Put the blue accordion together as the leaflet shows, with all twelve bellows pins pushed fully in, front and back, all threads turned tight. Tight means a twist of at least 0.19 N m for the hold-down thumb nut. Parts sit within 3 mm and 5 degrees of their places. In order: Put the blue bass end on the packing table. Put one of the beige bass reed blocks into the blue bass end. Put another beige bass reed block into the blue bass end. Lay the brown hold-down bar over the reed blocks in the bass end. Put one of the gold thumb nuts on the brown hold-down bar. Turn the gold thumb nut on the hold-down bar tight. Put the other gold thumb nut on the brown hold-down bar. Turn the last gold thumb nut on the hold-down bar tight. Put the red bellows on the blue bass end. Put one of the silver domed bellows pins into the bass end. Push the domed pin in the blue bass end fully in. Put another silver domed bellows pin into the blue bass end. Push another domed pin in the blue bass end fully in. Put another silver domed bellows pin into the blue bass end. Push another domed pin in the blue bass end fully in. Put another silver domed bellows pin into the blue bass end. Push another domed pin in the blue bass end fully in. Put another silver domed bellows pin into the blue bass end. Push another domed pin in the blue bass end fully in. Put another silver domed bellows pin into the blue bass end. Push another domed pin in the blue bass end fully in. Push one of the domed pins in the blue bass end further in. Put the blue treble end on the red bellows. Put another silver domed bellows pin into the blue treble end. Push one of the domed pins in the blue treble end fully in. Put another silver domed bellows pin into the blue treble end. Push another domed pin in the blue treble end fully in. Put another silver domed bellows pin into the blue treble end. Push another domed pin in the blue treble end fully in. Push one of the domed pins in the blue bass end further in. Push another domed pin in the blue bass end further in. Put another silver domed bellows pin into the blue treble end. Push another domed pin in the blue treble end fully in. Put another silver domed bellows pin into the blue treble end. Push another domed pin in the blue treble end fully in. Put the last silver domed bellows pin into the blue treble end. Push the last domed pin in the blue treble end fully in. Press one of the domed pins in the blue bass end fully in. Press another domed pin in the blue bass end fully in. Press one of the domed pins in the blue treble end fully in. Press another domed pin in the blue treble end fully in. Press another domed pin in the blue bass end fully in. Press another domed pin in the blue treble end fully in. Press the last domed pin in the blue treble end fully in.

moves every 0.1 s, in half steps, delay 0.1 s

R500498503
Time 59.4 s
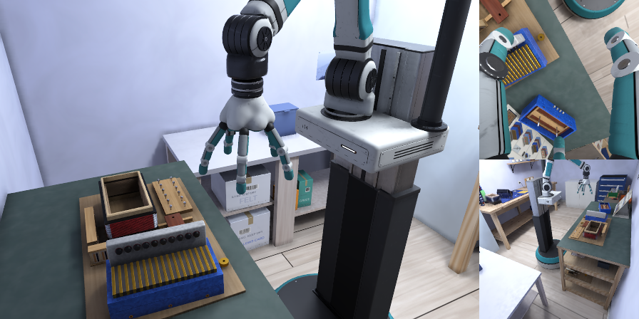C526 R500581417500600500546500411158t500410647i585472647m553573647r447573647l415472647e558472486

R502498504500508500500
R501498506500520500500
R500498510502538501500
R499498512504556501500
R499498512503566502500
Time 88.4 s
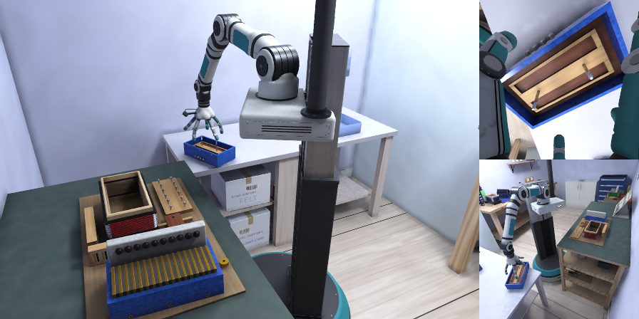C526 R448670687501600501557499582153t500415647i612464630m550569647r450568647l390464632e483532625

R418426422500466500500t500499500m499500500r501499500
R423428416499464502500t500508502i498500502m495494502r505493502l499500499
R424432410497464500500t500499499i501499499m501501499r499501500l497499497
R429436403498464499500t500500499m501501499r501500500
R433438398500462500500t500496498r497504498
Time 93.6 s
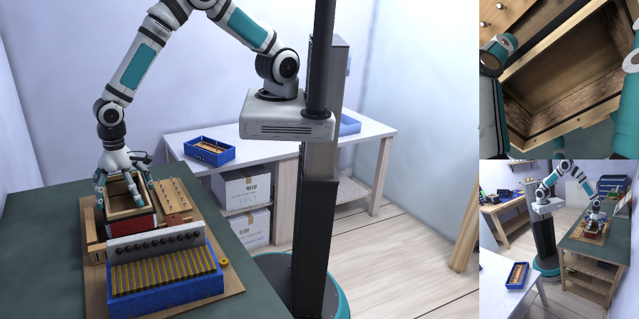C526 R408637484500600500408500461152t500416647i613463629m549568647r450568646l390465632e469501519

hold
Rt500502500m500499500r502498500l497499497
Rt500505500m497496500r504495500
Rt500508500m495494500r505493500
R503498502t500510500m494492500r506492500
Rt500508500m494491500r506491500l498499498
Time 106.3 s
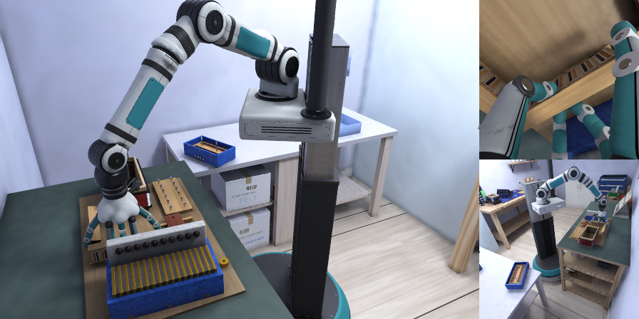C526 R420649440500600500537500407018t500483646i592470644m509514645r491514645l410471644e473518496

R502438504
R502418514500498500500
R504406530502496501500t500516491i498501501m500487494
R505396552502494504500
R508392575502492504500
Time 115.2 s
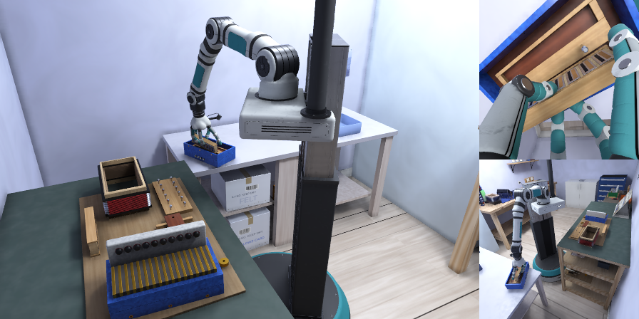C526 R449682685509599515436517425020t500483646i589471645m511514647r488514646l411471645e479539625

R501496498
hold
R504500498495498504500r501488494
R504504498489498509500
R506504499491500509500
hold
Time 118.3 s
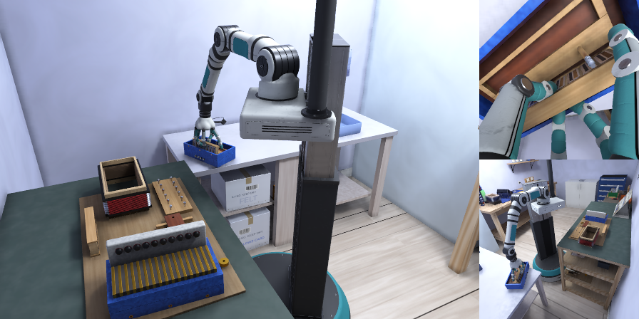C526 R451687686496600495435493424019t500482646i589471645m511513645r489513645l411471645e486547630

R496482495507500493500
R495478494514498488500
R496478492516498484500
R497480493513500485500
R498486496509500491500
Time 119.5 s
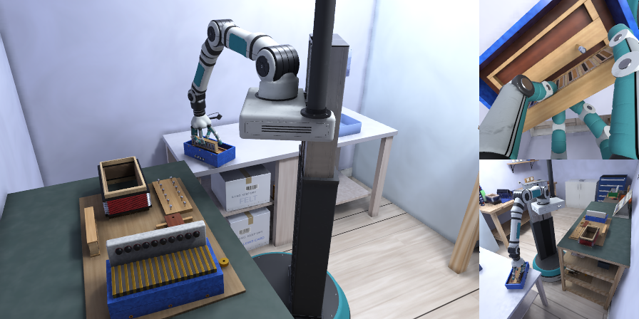C526 R450682684508599506436510424019t500482646i589471645m511514646r489514645l411471645e480541626

hold
hold
R504502498510502493500t500518489m498489495r501489496
R504506498520502485500
R500506497516502487500
R498500499508500496500
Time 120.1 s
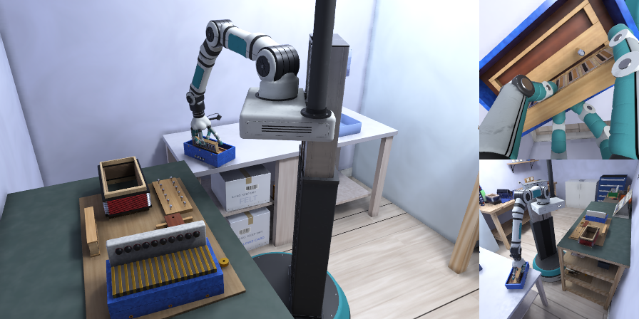C526 R450684684515598514436520426019t500483646i589471645m511514646r489514646l411471645e477542624

hold
hold
hold
hold
R501498498
R501502498
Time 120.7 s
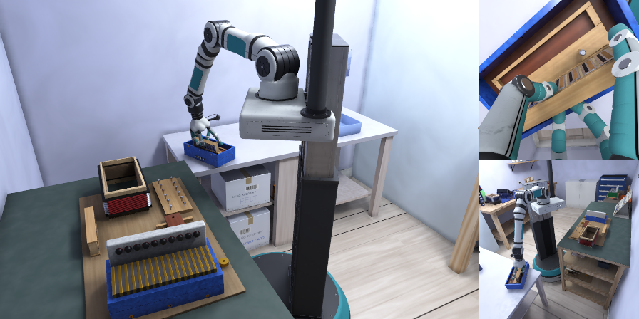C526 R450684685516598516437522426019t500483645i589471645m511514646r489514646l411471645e477542624

R501506498
R501506498
R500506497
R497502498t500517490m498488494r502488494
R492498497
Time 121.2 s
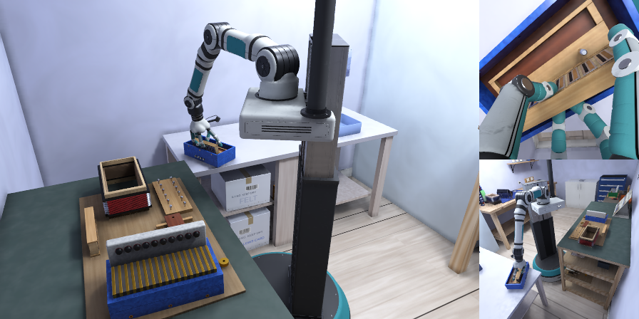C526 R450686685516598515437522426019t500483645i589471645m511514646r489514646l411471645e477544624

R496498499495500507500
R500500503491500513500
R505500506488500514500
R507502507489500512500
R507504505492500511500
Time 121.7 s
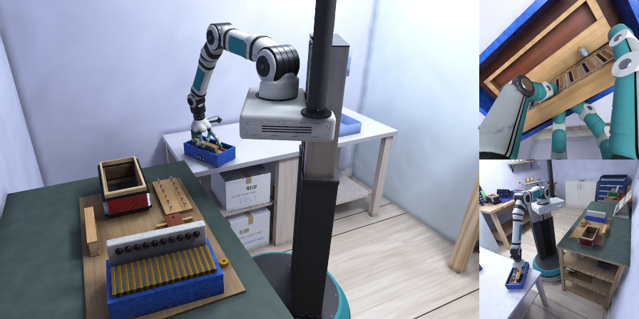C526 R450687685508599508435511425019t500484645i589471645m511515646r490515646l411471645e480545626

R505502503494500508500
R503506502497500505500m496487493r501487494
R503508502
R503508502
hold
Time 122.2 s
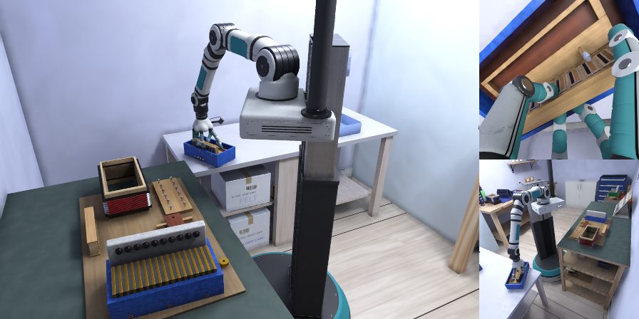C526 R450687685504600505434507425019t500485644i589471645m511516646r490516646l411471645e482545628

Rt500514492r501486494
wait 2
R502498501
R502490501
R502484501507500497500
R500480497515500493500
R497480493518500488500
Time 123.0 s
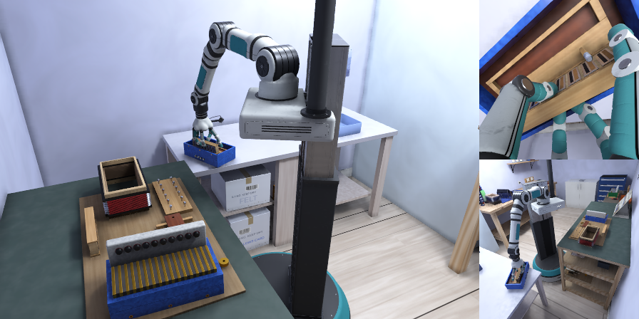C526 R450685686505600508435510425019t500483645i589471645m511515646r489515646l411471645e481544627

R496480492518500488500
R498486496512500494500
hold
hold
hold
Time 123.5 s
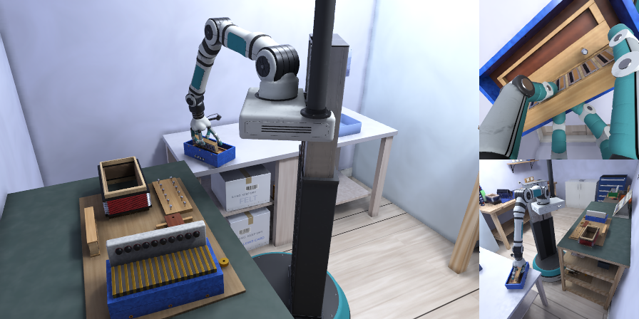C526 R450683685512598518436521427019t500483645i589471645m511515646r489515646l411471645e478540624

R501486498
R501476498
R500458497
R502446497
R507432505
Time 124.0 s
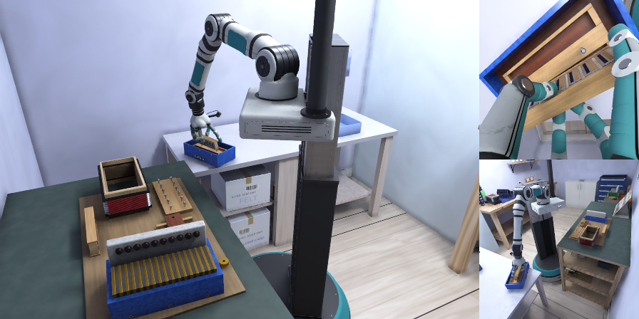C526 R450675685511598518436521427019t500483645i589471645m511515646r489515646l411471645e479533623

R519430511498500499500
R541436532496502499500
R562452551493502500500
R577478564492502501500
R583506566490500503500
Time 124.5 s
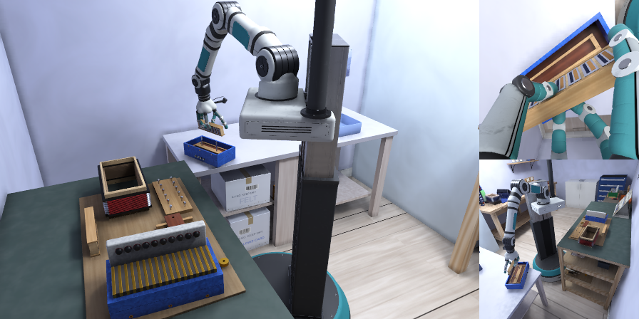C526 R460662693512598515435519426019t500483645i589471645m511515646r489514646l411471645e485525624

R584536557491500506500
R578556548493500507500
R572572537494498505500
R566582528497498505500
R559586517498500506500
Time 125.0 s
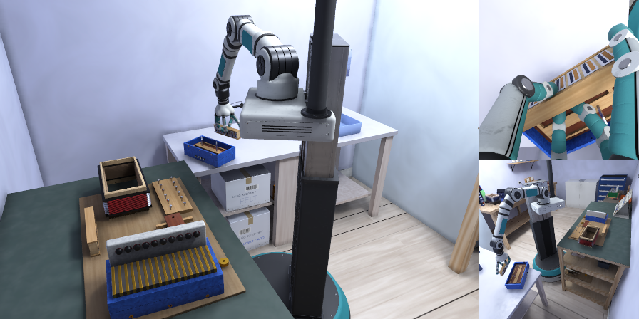C526 R482679707506600506435509425019t500483645i589471645m511515646r489514646l411471645e500543636

R549582510499500504500
R531568505
R514552500500500503500
R506534499
R502520497
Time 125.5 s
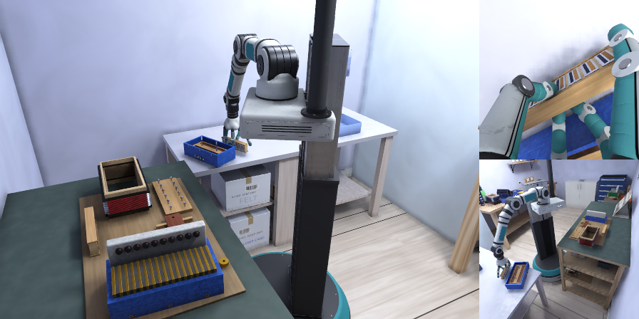C526 R489695709503600505434506425019t500483645i589471645m511515646r489514646l411471645e505557639

hold
R501498498
hold
R501498498
hold
R501502498
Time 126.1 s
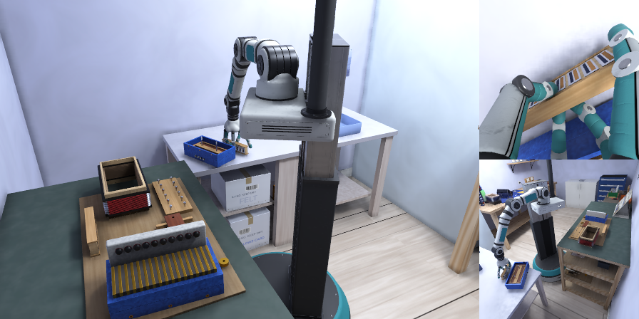C526 R489697709503600505434506425019t500483645i589471645m511515646r489514646l411471645e505560639

R501506498
R501508498
R500508497
R501508498
R501496498
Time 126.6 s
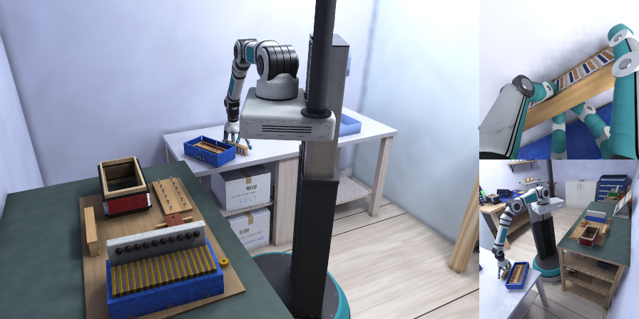C526 R489699709503600505434506425019t500483645i589471645m511515646r489514646l411471645e505562639

hold
hold
hold
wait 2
Rt500515492m496489495r504489495
R501498498t500507497m499494498r501494498
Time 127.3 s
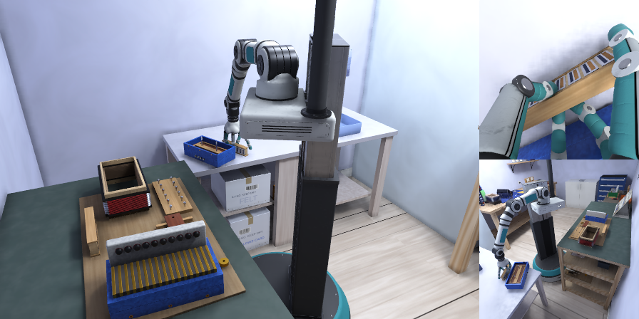C526 R489699709503600505435506425019t500483646i589471645m511514645r489514646l411471645e505562639

Rt500500499m500500499r499500500
Rt500500499m500501500
Rt500500499m501501500r499501500
Rt500500499m501501500r499501500
Rm502501500r499502500
Rt500495500i503499499m504504500r497505500l497499499
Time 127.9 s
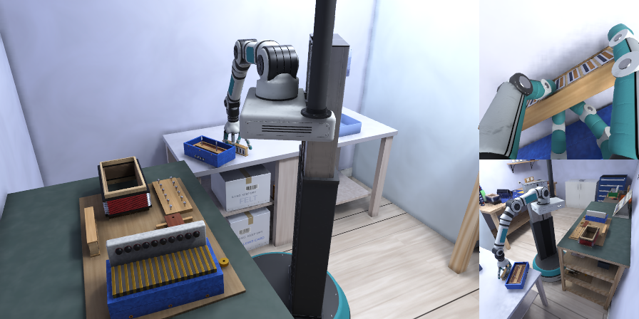C526 R489699709503600506435506425023t500480646i589471645m511516646r488515646l411471645e505562639

Rt500491500i513496492m505507500r495507500l487496493
Rt500491501i517494489m504506501l484495490
Rt500495501i516495489r497505501l484495489
Ri512496491m502502501l488496490
Ri508497494l492497493
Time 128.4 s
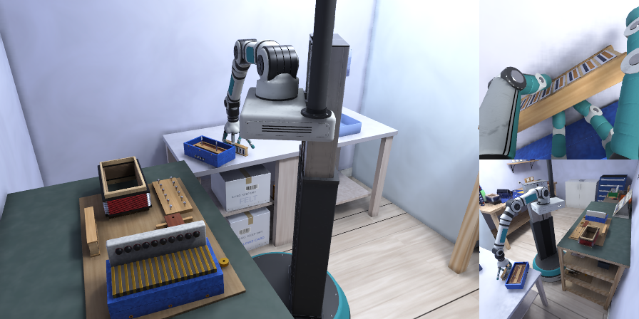C526 R489699709503600505435506425040t500470647i606466635m516522646r483522646l394466635e505562639

R500488497m501501500
R500474497i502499498l497499497
R500464497i501500499
R501464496i502499498
R500472497i503499497
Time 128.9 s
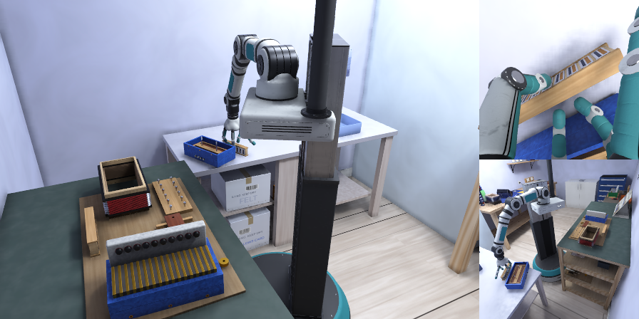C526 R489694709503600506435506425042t500470647i611464631m517523646r483523647l388463629e505557639

hold
Ri501500499
R501498498i501500499
Ri502500498
R501496498497500500500
R503496500494498501500i503499497
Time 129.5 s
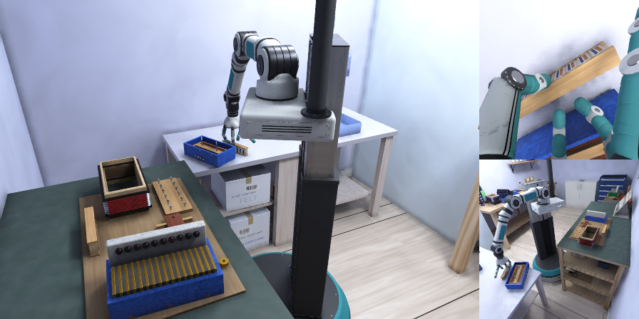C526 R489692708503600505434506425042t500470647i611464631m517523646r483523647l387463629e505554639

R503496502493498503500
R502496501494500505500
R500496500494500505500i502499498
hold
hold
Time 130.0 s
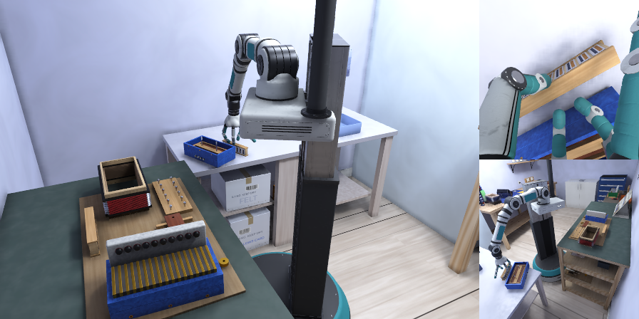C526 R489691709500600500435500424042t500470647i612464630m517523646r483523647l387463629e506556639

hold
R504506498503504500500
R506516499503506500500
R506524499500506500500
R503526500
R501522498
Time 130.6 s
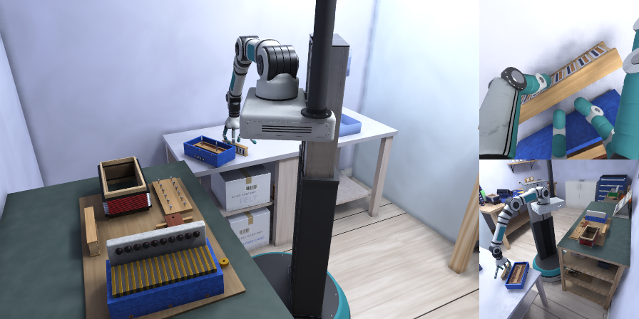C526 R490695709500600500432500426042t500470647i613463629m517523646r483523647l387463629e507561639

R501516498
R501508498
hold
hold
hold
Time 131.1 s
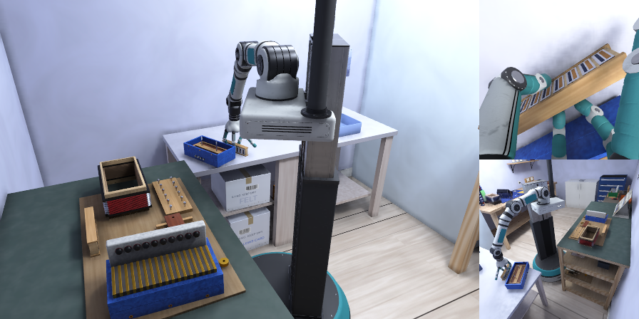C526 R490699709500600500432500426042t500470647i613463629m517523646r483523647l387463629e507564639

hold
hold
R500496500
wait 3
Rt500504500m498498500r502497500
Rt500508500m496495500r504494500
Rt500511500m494492500r506492500
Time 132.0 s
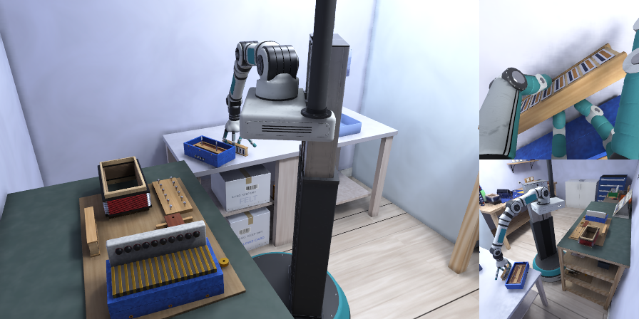C526 R490699709500600500432500426036t500474647i613463629m516522647r484521647l387463629e507564639

Rt500511500m493491500r507491500
Rt500506500m493491500r504495500
Rt500506500m498498500r501499500
Rt500507496i499500501m498496497r503495497l501501501
Rt500513492i496501504m496491493r506490493l504501503
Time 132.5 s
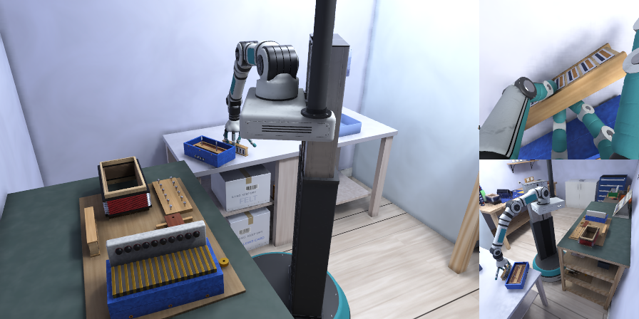C526 R490699709500600500432500426021t500483648i613463629m510516648r489516648l388463629e507564639

Rt500517489i493502507m493487491r509486491l506502505
Ri493503506r508486492l506502505
Ri493503506l506502505
Ri494502505m494487493r505486493l506502505
Rt500517490m495487493l506502504
